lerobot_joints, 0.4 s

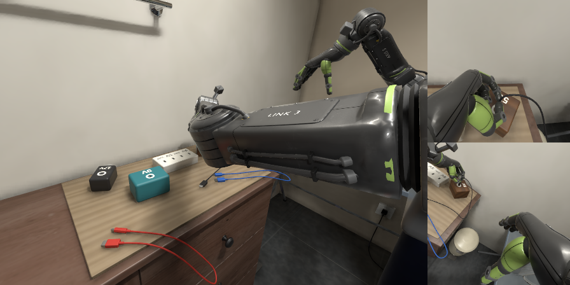R joints 70 67 -32 124 -104 103 -135, 413 -304 314, 0 0 -100, 100 0 0, 96, tips 15 -12 123, 21 106 124, 4 106 125, -13 107 122, -28 104 102. L joints 71 1 -70 44 -128 39 -109, 709 -79 110, 11 -65 -75, -98 -21 4, 0, tips 17 -36 106, 21 -52 108, 6 -43 71, -10 -40 63, -21 -39 57. Torso joints 402. Base. Camera 125 431 378, 67 -64 -38, -67 -74 5
{"right_j1.pos": 70.0, "right_j2.pos": 66.7, "right_j3.pos": -31.8, "right_j4.pos": 124.4, "right_j5.pos": -104.4, "right_j6.pos": 103.5, "right_j7.pos": -134.8, "right_grip.pos": 100, "right_thumb_x.pos": 15.0, "right_thumb_y.pos": -12.0, "right_thumb_z.pos": 123.1, "right_index_x.pos": 21.1, "right_index_y.pos": 105.6, "right_index_z.pos": 124.2, "right_middle_x.pos": 4.0, "right_middle_y.pos": 106.3, "right_middle_z.pos": 125.3, "right_ring_x.pos": -12.5, "right_ring_y.pos": 106.7, "right_ring_z.pos": 121.6, "right_little_x.pos": -28.1, "right_little_y.pos": 104.3, "right_little_z.pos": 102.2, "left_j1.pos": 71.3, "left_j2.pos": 1.4, "left_j3.pos": -69.8, "left_j4.pos": 43.6, "left_j5.pos": -127.6, "left_j6.pos": 38.8, "left_j7.pos": -108.7, "left_grip.pos": 0, "left_thumb_x.pos": 17.4, "left_thumb_y.pos": -36.2, "left_thumb_z.pos": 105.8, "left_index_x.pos": 21.4, "left_index_y.pos": -51.7, "left_index_z.pos": 108.0, "left_middle_x.pos": 6.4, "left_middle_y.pos": -43.3, "left_middle_z.pos": 71.3, "left_ring_x.pos": -9.7, "left_ring_y.pos": -39.9, "left_ring_z.pos": 63.3, "left_little_x.pos": -20.8, "left_little_y.pos": -38.9, "left_little_z.pos": 57.0, "t1.pos": 402.4, "forward.pos": 0.0, "left.pos": 0.0, "turn_left.pos": 0.0}

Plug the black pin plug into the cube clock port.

{"right_j1.pos": 70.1, "right_j2.pos": 66.4, "right_j3.pos": -32.1, "right_j4.pos": 124.0, "right_j5.pos": -104.7, "right_j6.pos": 103.5, "right_j7.pos": -134.9, "right_grip.pos": 100, "right_thumb_x.pos": 14.9, "right_thumb_y.pos": -12.0, "right_thumb_z.pos": 123.1, "right_index_x.pos": 21.1, "right_index_y.pos": 105.6, "right_index_z.pos": 124.3, "right_middle_x.pos": 3.9, "right_middle_y.pos": 106.3, "right_middle_z.pos": 125.3, "right_ring_x.pos": -12.6, "right_ring_y.pos": 106.7, "right_ring_z.pos": 121.6, "right_little_x.pos": -28.2, "right_little_y.pos": 104.3, "right_little_z.pos": 102.2, "left_j1.pos": 70.1, "left_j2.pos": 0.7, "left_j3.pos": -70.2, "left_j4.pos": 41.4, "left_j5.pos": -127.3, "left_j6.pos": 37.0, "left_j7.pos": -109.9, "left_grip.pos": 0, "left_thumb_x.pos": 18.8, "left_thumb_y.pos": -46.6, "left_thumb_z.pos": 100.3, "left_index_x.pos": 21.2, "left_index_y.pos": -41.7, "left_index_z.pos": 101.2, "left_middle_x.pos": 6.5, "left_middle_y.pos": -43.4, "left_middle_z.pos": 66.2, "left_ring_x.pos": -9.7, "left_ring_y.pos": -40.1, "left_ring_z.pos": 58.8, "left_little_x.pos": -20.6, "left_little_y.pos": -39.1, "left_little_z.pos": 54.2, "t1.pos": 402.2, "forward.pos": -0.1, "left.pos": 0.1, "turn_left.pos": 0.0}
